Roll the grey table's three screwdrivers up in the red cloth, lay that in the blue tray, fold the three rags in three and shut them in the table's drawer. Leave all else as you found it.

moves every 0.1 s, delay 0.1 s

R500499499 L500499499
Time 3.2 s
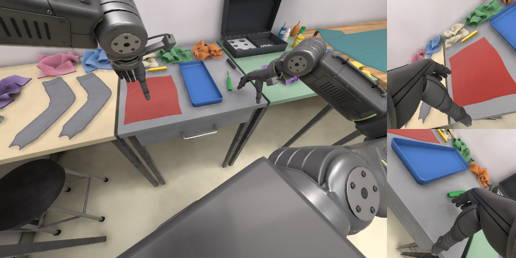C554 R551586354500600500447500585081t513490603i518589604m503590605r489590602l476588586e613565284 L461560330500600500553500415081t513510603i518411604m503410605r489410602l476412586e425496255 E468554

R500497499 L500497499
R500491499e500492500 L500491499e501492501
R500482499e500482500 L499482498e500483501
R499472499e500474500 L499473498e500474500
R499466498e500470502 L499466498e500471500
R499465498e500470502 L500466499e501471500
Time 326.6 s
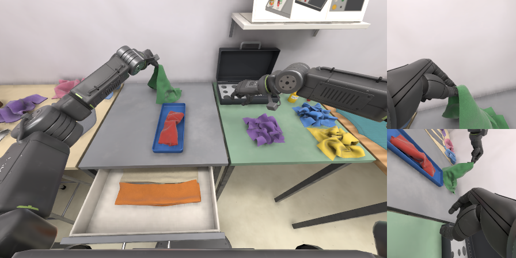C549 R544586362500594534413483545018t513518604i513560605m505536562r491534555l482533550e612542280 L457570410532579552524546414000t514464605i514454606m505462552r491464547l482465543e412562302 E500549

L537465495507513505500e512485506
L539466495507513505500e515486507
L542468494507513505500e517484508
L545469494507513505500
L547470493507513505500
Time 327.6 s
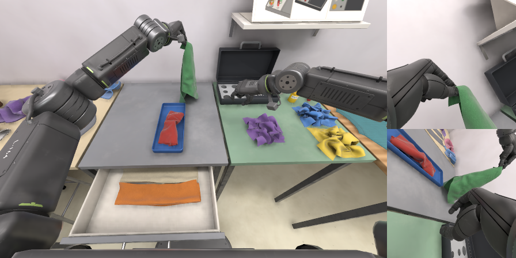C549 R544586362500594534413483545018t513518604i513560605m505536562r491534555l482533550e612542280 L491545406539575554486562423000t514464605i514454606m505462552r491464547l482465543e425549308 E500549

L522490485504508503500
L519492481503506502500
L517493478502504501500
L515493474502504501500
L513494472502503501500e492501498
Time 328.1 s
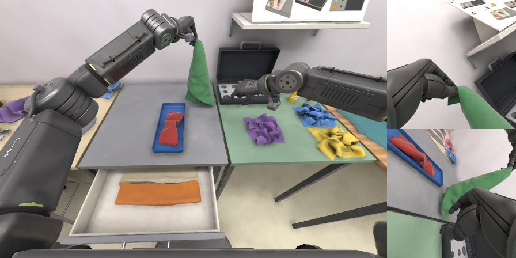C549 R544586362500594534413483545018t513518604i513560605m505536562r491534555l482533550e612542280 L500541400541574553477565428000t514464605i514454606m505462552r491464547l482465543e427548308 E500549

L512495470502503501500e491500498
L510496468502503501500
L508496467501504501500
L505497467501504501500
L503498469501503501500
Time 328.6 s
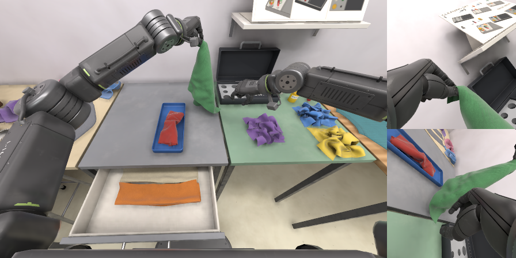C549 R544586362500594534413483545018t513518604i513560605m505536562r491534555l482533550e612542280 L505540388542573554472567431000t514464605i514454606m505462552r491464547l482465543e423549307 E500549

L501499477501502501500
hold
hold
hold
hold
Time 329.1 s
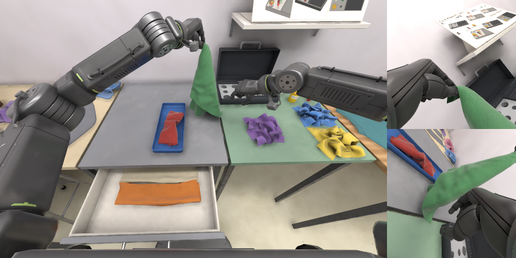C549 R544586362500594534413483545018t513518604i513560605m505536562r491534555l482533550e612542280 L506539382543573553470567432000t514464605i514454606m505462552r491464547l482465543e419550306 E500549

hold
hold
hold
hold
hold
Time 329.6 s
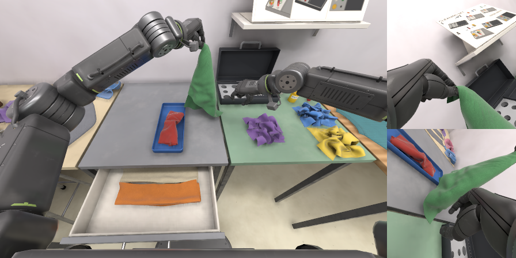C549 R544586362500594534413483545018t513518604i513560605m505536562r491534555l482533550e612542280 L506539382543573553470567432000t514464605i514454606m505462552r491464547l482465543e419550306 E500549

hold
hold
hold
hold
hold
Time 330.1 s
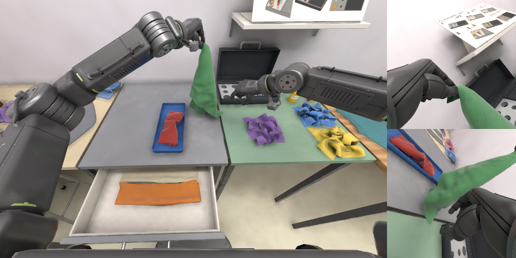C549 R544586362500594534413483545018t513518604i513560605m505536562r491534555l482533550e612542280 L506539382543573553470567432000t514464605i514454606m505462552r491464547l482465543e419550306 E500549

hold
hold
hold
hold
hold
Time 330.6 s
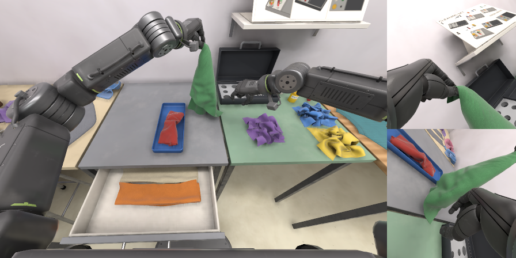C549 R544586362500594534413483545018t513518604i513560605m505536562r491534555l482533550e612542280 L506539382543573553470567432000t514464605i514454606m505462552r491464547l482465543e419550306 E500549

hold
hold
hold
hold
hold
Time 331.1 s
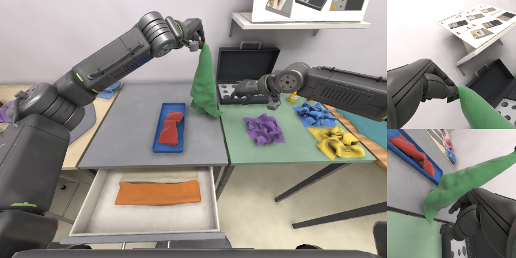C549 R544586362500594534413483545018t513518604i513560605m505536562r491534555l482533550e612542280 L506540382543573553470567432000t514464605i514454606m505462552r491464547l482465543e419550306 E500549

hold
hold
hold
hold
hold
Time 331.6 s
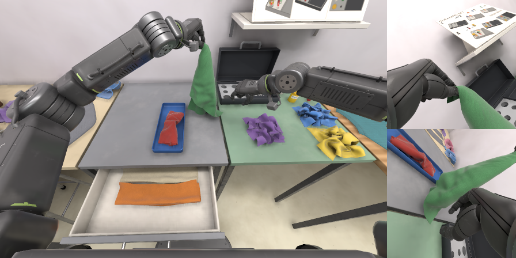C549 R544586362500594534413483545018t513518604i513560605m505536562r491534555l482533550e612542280 L506539382543573553470567432000t514464605i514454606m505462552r491464547l482465543e419550306 E500549

hold
hold
hold
hold
hold
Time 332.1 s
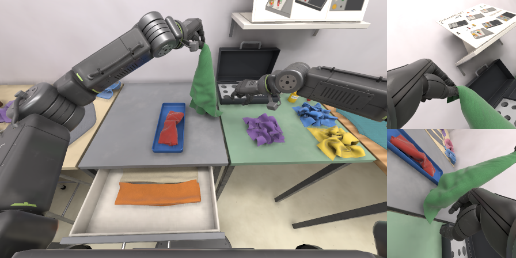C549 R544586362500594534413483545018t513518604i513560605m505536562r491534555l482533550e612542280 L506540382543573553470567432000t514464605i514454606m505462552r491464547l482465543e419550306 E500549

hold
L499492498501500500500
L499485498503500499500
L498478497504500498500
L498476496504500498500
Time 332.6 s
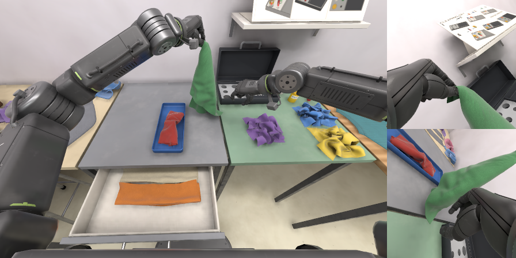C549 R544586362500594534413483545018t513518604i513560605m505536562r491534555l482533550e612542280 L506537381543572554470568433000t514464605i514454606m505462552r491464547l482465543e419549306 E500549

L497474495505500498500
L497474494505500498500e497490498
L497473493505500498500
L497473492505500498500
L497474490505500498500
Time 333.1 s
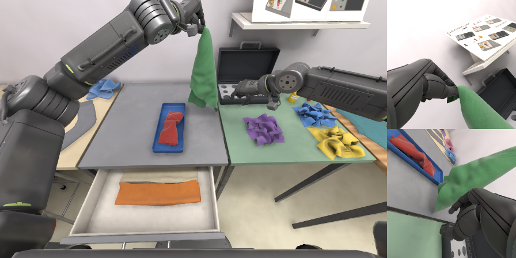C549 R544586362500594534413483545018t513518604i513560605m505536562r491534555l482533550e612542280 L505527380545567559472573437000t514464605i514454606m505462552r491464547l482465543e419545305 E500549

L497475489505500497500
L497475487505500497500
L497476485504500498500
L497477482504500498500
L497478480504500498500
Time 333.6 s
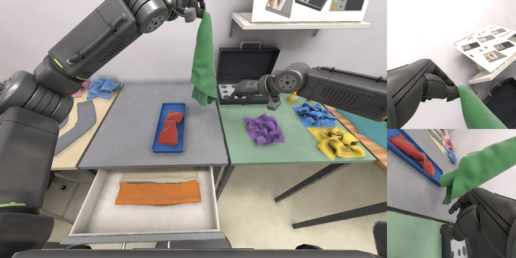C549 R544586362500594534413483545018t513518604i513560605m505536562r491534555l482533550e612542280 L504517376547562563475578442000t514464605i514454606m505462552r491464547l482465543e417543305 E500549

L498480479504500498500
L498481479504501498500
L499483479503501499500
L498485480503500499500
L498490485502500499500
